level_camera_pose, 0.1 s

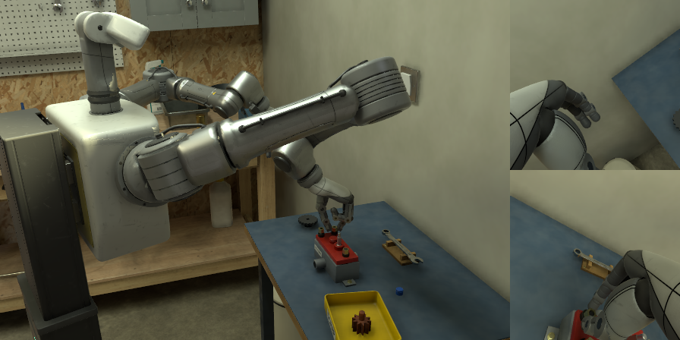R 181 606 1117, 1 100 0, 100 -1 0, 2, tips 16 37 134, 17 63 136, 7 47 80, -11 43 71. L 66 510 1415, 0 100 0, -96 0 -27, 69, tips 12 -8 134, 25 -93 136, 7 -93 135, -11 -43 71. Base. Camera 692, -1 37 93, 100 4 0
R545652529501600500600499500002t500500500i500500500m500500500r500500500 L517628604500600500404500473069t500500500i500500500m500500500r500500500 B500500500

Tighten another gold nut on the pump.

R545651529501600500598499478000t502516494i503484493m500500496r500500497 L517627604500600500404500473069
